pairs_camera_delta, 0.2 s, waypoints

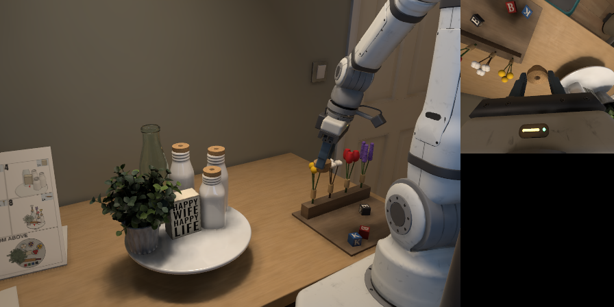R 236 16 918, -19 87 46, -50 33 -81, 44. Base. Camera 591, 0 -93 -37

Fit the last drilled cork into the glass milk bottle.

position x=-40 y=-28 z=-26 rotation rx=-0.5 ry=+0.0 rz=-0.1 grip=-10 | base forward=+0 left=+0 turn_left=+0.0
